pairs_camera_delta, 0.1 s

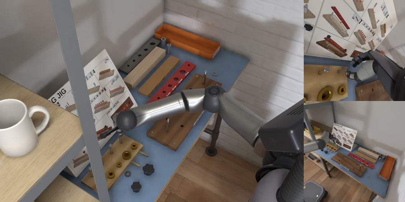R -124 115 1272, 0 67 74, -30 -71 64, 20, tips 13 23 104, 20 55 104, 5 56 104, -8 34 55. Base. Camera 1113, 0 -67 -74

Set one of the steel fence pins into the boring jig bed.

position x=+1 y=+6 z=+5 grip=-2 thumb thumb_x=+0 thumb_y=+3 thumb_z=+0 index index_x=+0 index_y=-1 index_z=+0 middle middle_x=+0 middle_y=-2 middle_z=+0 ring ring_x=+0 ring_y=+0 ring_z=-2 | base forward=+0 left=+0 turn_left=+0.0
